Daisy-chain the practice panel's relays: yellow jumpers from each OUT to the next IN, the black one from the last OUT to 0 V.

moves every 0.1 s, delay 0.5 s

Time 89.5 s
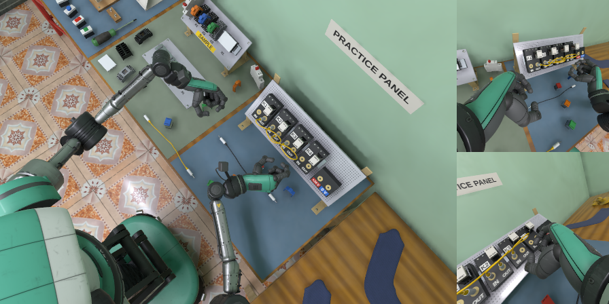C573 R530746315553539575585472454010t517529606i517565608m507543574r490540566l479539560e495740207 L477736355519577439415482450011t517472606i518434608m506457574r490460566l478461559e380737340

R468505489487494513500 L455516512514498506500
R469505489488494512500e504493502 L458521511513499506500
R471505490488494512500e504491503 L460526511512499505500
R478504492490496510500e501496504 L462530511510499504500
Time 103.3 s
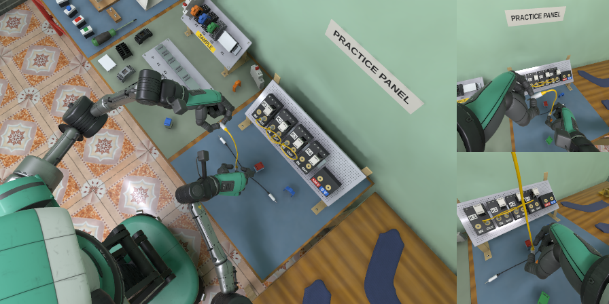C573 R500750314512578561598500481009t517530606i518564608m507543574r490540566l479539560e496737212 L490699329536582455422500437000t518464606i519443607m506455563r490457556l478459551e391718343

Rt500499500i500499499
Rt501502499i501498498m500500499r500500499l500500499
Rt501503498i501497498m500500497r500500497l501500497
Rt501504498
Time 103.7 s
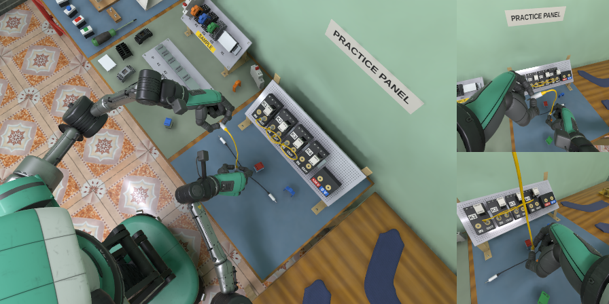C573 R500750314512578561598500481002t517534606i518558608m507543574r490540566l479539560e496737212 L490699329536582455422500437000t518464606i519443607m506455563r490457556l478459551e391718343

Rt500504499i500496499m500500497r500500497l501500497
Rm500500497r500500497l500500497
Rm500500497
Rt500504498i501496498m500500497r500500497l500501498
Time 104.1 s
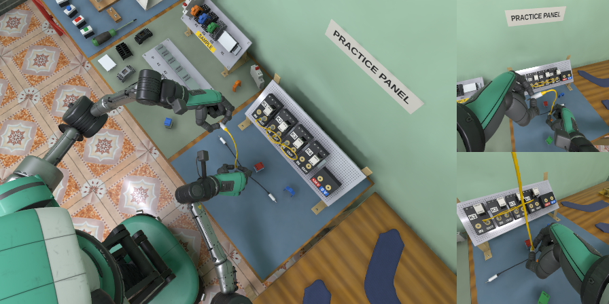C573 R500749314512578561598500481001t518534606i519556608m507543574r490540565l479539559e496737212 L490699329536582455422500437000t518464606i519443607m506455563r490457556l478459551e391718343

R501500500501500499500 L500500500
R504500500502500498500m500500497r499501498l500501498 L501502501499501500500
R508500501503500496500e503497495 L502505502497501500500
R516501502506501492500 L505510504495502500500
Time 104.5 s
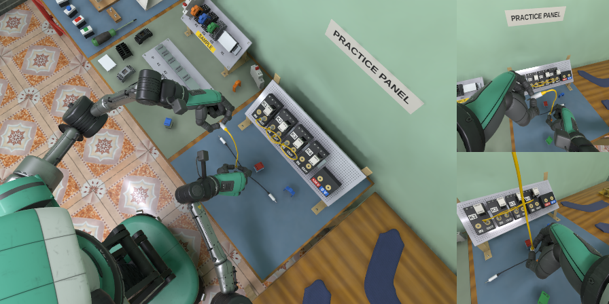C573 R500749314512578561598500481000t518534606i519556608m507543569r491540561l479539555e496737212 L490699329536582455422500437000t518464606i519443607m506455563r490457556l478459551e391718343

R523501502509502488500m500501499r500502499l500501499 L507513506493504499500
R525502502510501486500 L508516506491504499500
R526502502510501486500 L508517507490504499500
R527502503510501486500 L508517507491504499500
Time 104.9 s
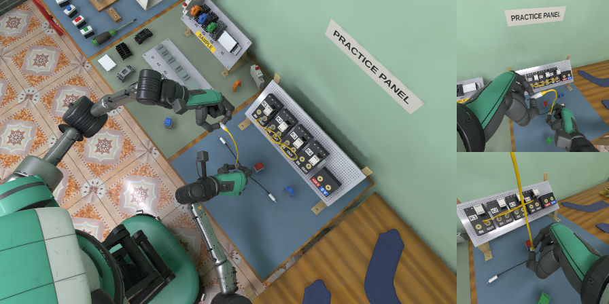C573 R501750314513577563598498481000t518535606i519556608m507543566r490540559l479540553e496736211 L490700329535581454422499438000t518464606i519443607m506455563r490457556l478459551e391719343

R527503503511501485500e501502492 L509516507491504499500t502496499
R527502503511501485500e500502494 L511517506491504499500
R527502503510502486500e499503497 L514517505491504499500
R526501504510502487500 L518518503491503499500
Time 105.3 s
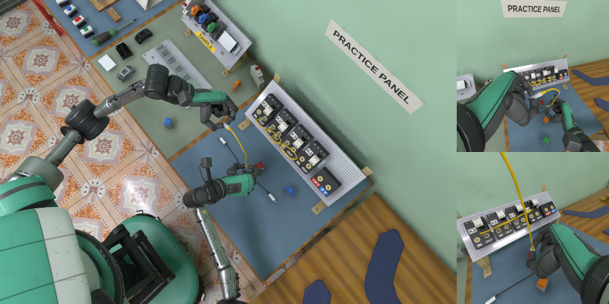C573 R511750315527565571596484478000t518535606i519556608m507544565r490542557l478541552e497737206 L493706331533575443419493442000t518464606i519443607m506455563r490457556l478459551e392724342

R525498506509501488500 L522518502491503499500
R522494508507500491500 L523518502492503499500
R520489510505500493500 L523517501493503499500
R517486512504501495500 L523517501492503499500
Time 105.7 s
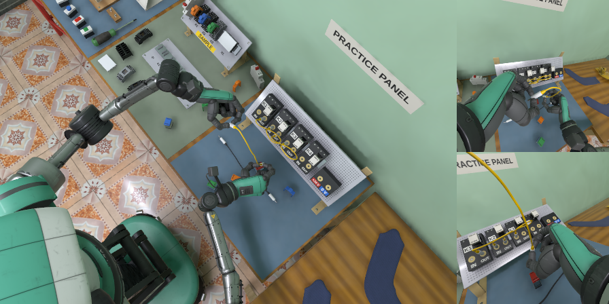C573 R524750317541546579590467473000t518535606i519556608m507544565r490542557l478541552e497739203 L498713334530566431415486449000t519464606i519443607m506455563r490457556l478459551e394727339

R515485512503501496500e500492514 L521516502493503499500
R511489510 L516512501495502500500
R507493506501500499500 L510507500497501500500
R503497502 L504503499
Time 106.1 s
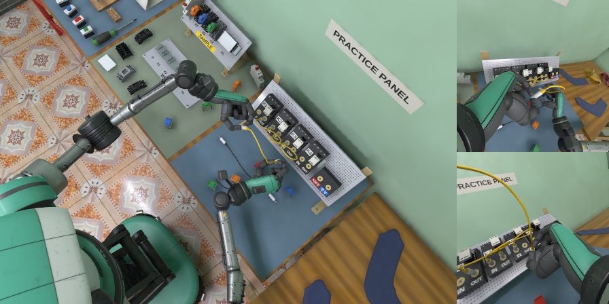C573 R535749320548529583584457467000t518535606i519556608m507544565r490542557l478541552e496739206 L507721334527556422412481456000t519464606i519443607m506455563r490457556l478459551e402728334

hold
hold
hold
R500501499
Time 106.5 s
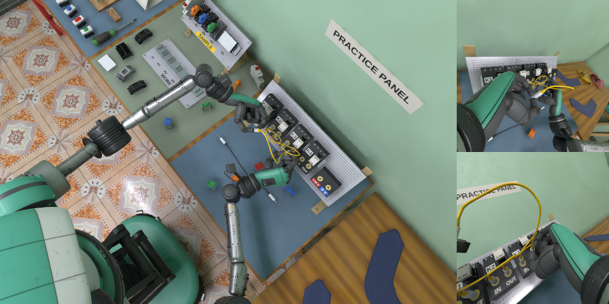C573 R541743325550524583582454465000t518535606i519556608m507544565r490542557l478541552e496737211 L515727334524548416410477462000t519464606i519443607m506455563r490457556l478459551e409724330

R501503499499500501500
R501505500498501501500 Lt500496498i501505497
R501505500
R502504501
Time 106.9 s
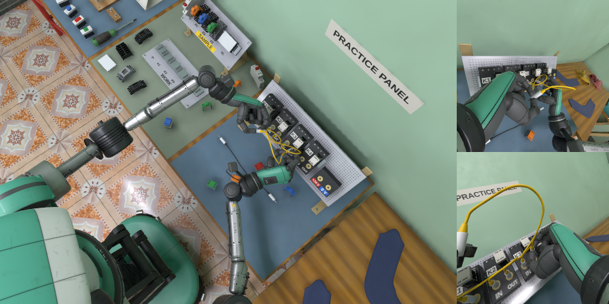C573 R541743326550524584581454465000t518535606i519556608m507544565r490542557l478541552e496737211 L516728334524548415410477462000t519464606i519443607m506455563r490457556l478459551e409724330

R503503502
R502503502
R501503501
hold
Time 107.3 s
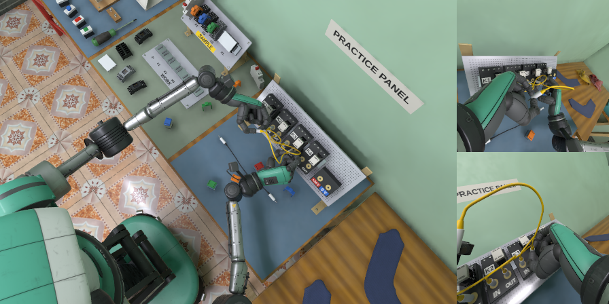C573 R542745325550525583582454465000t518535606i519556608m507544565r490542557l478541552e496737211 L516728334524548415410477462000t519464606i519444607m506455563r490457556l478459551e409724330

R500500500
hold
hold
R501500501t501510495i502490494m500500501r500500501l500500501
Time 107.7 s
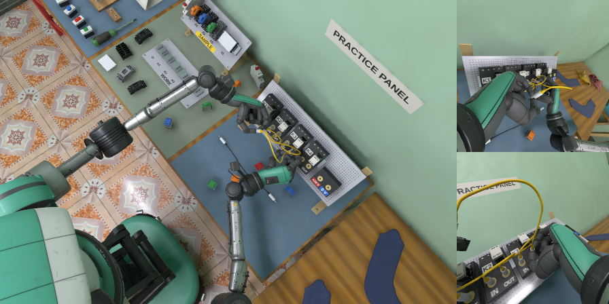C573 R543746326550525583582454465000t518535606i519556608m507544565r490542557l478541552e495737212 L516728334524548415410477462000t519464606i519444607m506455563r490457556l478459551e409724330

Rt502518490i503483488
R501500501t503524484i504477482
R502501501m500500499r500501499l501500499
R503503502m500501498r500501498
R504504503t504525484
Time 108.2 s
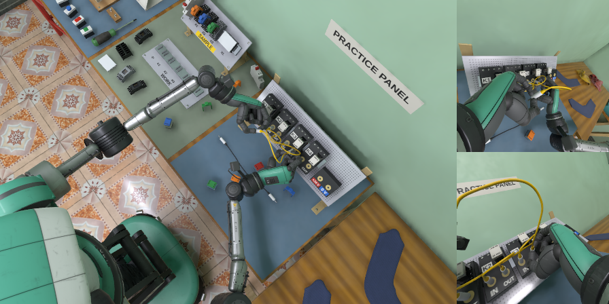C573 R543746326550525583582454465000t518535606i519556608m507544565r490542557l478541552e495738212 L515728334524548415410477462000t519464606i519444607m506455563r490457556l478459551e409724330

R505506503499500501500t504525483l500501499
R505506503
R504505503
R504505503
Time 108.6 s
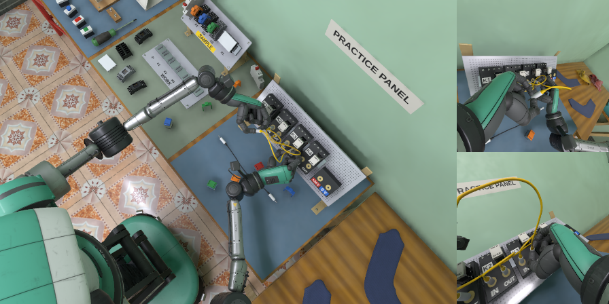C573 R543746326550525583582454465000t517535606i519555608m507544565r490543558l478541552e495738213 L515727334524548415410477462000t519464606i519444607m506455563r490457556l478459551e409724330

hold
hold
R503504502t503524484i505478483m500500499r499500499
R502503501t502520488i504481487
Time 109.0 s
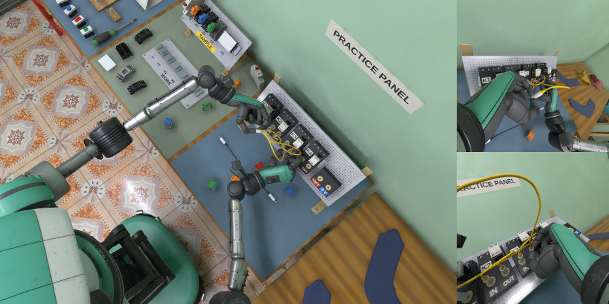C573 R544747327550526583582455465000t518535606i519555608m507545563r490543556l478542551e495738213 L515727334524548415410477462000t519464606i519444607m506455563r490457556l478459551e409724330

R501501500t502516491i503484490
R500500500t502514493i503486492
Rt501512494i502488493
Rt501511494i502489494
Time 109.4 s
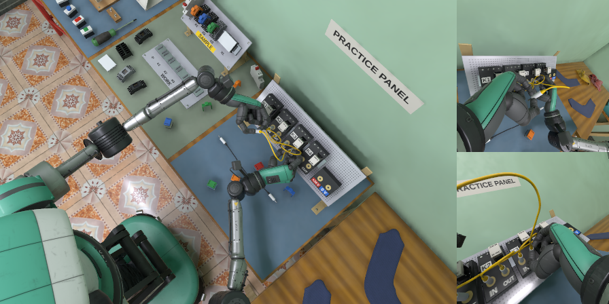C573 R544747327550526583582455465000t518535606i519555608m507545563r490543556l478542551e495738213 L515727334524548416410477462000t519464606i519444607m506455563r490457556l478459551e409724330

Rt501510495i502490494
hold
Rt500509496i496492495
Ri494494496 Lt499496498i500504498
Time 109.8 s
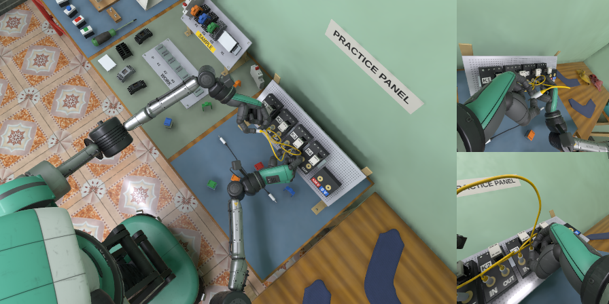C573 R544747327550526583582455465000t518535607i519555609m507545563r489543556l478542551e495738213 L516728334524548415410477462000t519464606i519444607m506455563r490457556l478459551e409724330

Rt501509496
hold
Rt502508496m500500501 Lt500495498i501506497
R500501500t502504497i501498497m500499504r500498502l501498502
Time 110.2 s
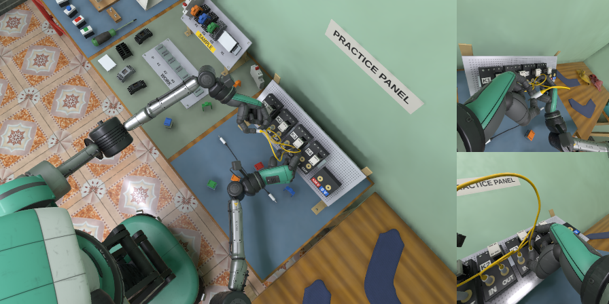C573 R544748327550527583582455465000t517535607i524554608m507545563r489543556l478542551e495738213 L516728334524548415410477462000t519464606i519444607m506455563r490457556l478459551e409724330

Rt501499500i500504499m500500507r500499505l501497504 Lt500494498
Rt501496501i499508499m500499509r500498509l501498507 Lt501494497
Rm499500506
Rt500497500m499499504l500500504
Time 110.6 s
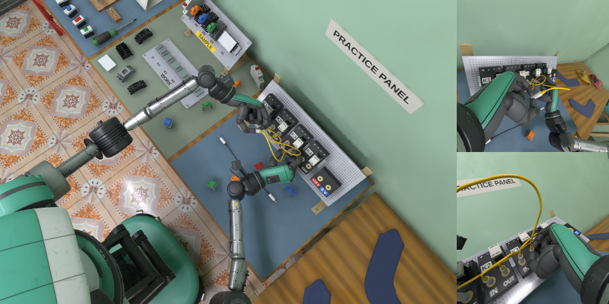C573 R544747327550526583582455465000t517535607i519555609m507545563r489543556l478542551e495738213 L515728334524548415410477462000t517464606i519444607m506455563r490457556l478459551e409724330

Rt500499499m500500502r500500502
Rt500500499
R499499499t500497500i500503500m500500501
R498498496
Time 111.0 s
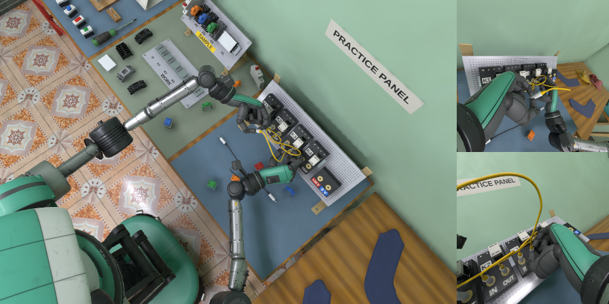C573 R544748327550526583582455465006t518532607i518562607m506544572r490540564l479539557e495738213 L516728334524548415410477462000t517463606i519444607m506455563r490457556l478459551e409724330

R495497491
R492496486e506498486
R490496482500500503500
R489498480499500508500
R489500479497500512500
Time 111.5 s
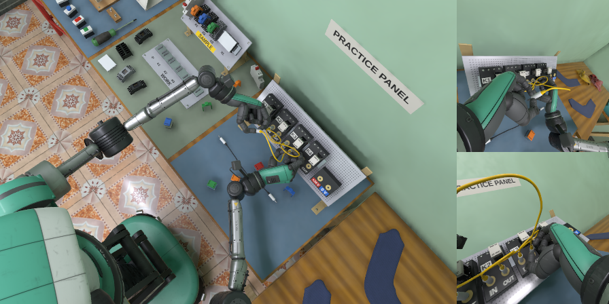C573 R543747326550526583582455465010t518529607i518565608m506544574r490540566l478539559e495738212 L516728334524548415410477462000t518463606i519444607m506455563r490457556l478459551e409724330

R489502478496499515500
R489503478496499517500e506493478 L500500500
R490503478496499518500
R490503479496499518500 L499501498
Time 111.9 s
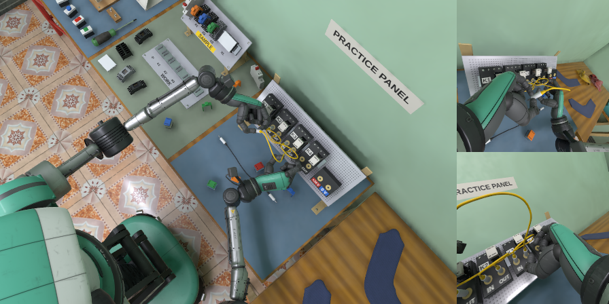C573 R539746319548530582584459465012t518528607i518566608m506544574r490540566l478539559e497738204 L516728334524548415410477462000t518463606i519444607m506455563r490457556l478459551e409724330

R489502481495500519500 L497504494499499500500
R488499486495500519500 L493510489499496500500
R486496492496499518500 L488517481498493500500
R485493497496499518500e504491503 L485522474497492500500
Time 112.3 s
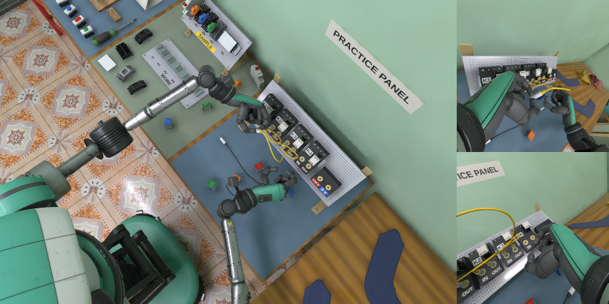C573 R534748309538545581592479468012t518528607i518566608m506544574r490540566l478539559e499735195 L516728334524548415410477462000t518463606i519444607m506455563r490457556l478459551e409724330

R484491499495499518500e504490508 L487522472497492500500
R484491500495499518500e503492510 L494519472498492499500
R485491500496500518500e502494511 L504515473498493499500
R485492500496500518500e501495512 L511512475498495500500
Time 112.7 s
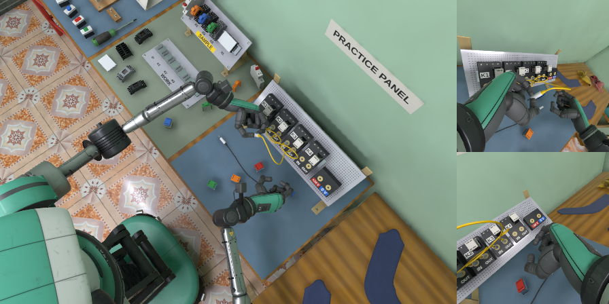C573 R528748303523558578595503470012t518528607i518566608m506544574r490540566l478539559e500733190 L513732330529547416413477457000t518463606i519444607m506455563r490457556l478459551e403734331

R486492501496499518500e501495512 L515510477498495500500
R487494501496499516500 L514508480498496500500
R490495500497499511500 L510506486499497500500
R494496500498499506500 L506503493500498500500e502500499
